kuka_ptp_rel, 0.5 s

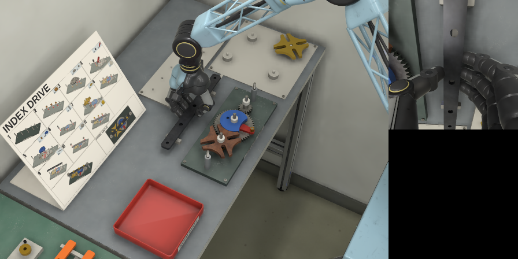R joints 29 46 34 95 -32 49 17, 762 -71 25, -2 0 -100, 100 2 -2, 24, tips 0 -26 175, 30 21 178, 0 21 178, -30 21 178. Torso joints 495. Base. Camera 154 940 1371, 32 -54 -78, -86 -51 0

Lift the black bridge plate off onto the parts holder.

PTP_REL {A1 -0.37, A2 0.77, A3 -0.60, A4 -0.06, A5 -0.32, A6 -0.79, A7 0.16}
GRIP(9.2)
